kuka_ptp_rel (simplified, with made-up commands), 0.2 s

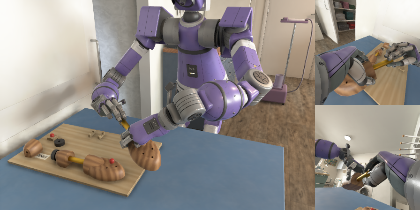R joints 48 36 -37 93 -14 24 76, 560 -45 164, 43 83 -35, 43 16 89, 20, tips 15 31 123, 23 65 125, 6 65 124, -10 43 56. L joints 87 28 -57 66 98 -62 7, 594 28 139, -39 -54 -74, -85 51 8, 55, tips 15 -11 124, 24 -80 125, 5 -82 126, -10 -43 55. Torso joints 441. Base. Camera 1166 415 559, -80 -43 -41, -47 88 -1

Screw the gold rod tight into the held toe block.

R: PTP_REL {A1 6.51, A2 -1.30, A3 -1.43, A4 -9.88, A5 -7.16, A6 18.38, A7 -10.35}
R: GRIP(24.3)
R: SET_thumb({thumb_x 0.2, thumb_y -4.3, thumb_z 1.0})
R: SET_index({index_x 0.0, index_y 1.7, index_z 1.1})
R: SET_middle({middle_x 0.0, middle_y 1.9, middle_z 1.0})
R: SET_ring({ring_x 0.0, ring_y -1.1, ring_z 5.0})
L: GRIP(40.7)
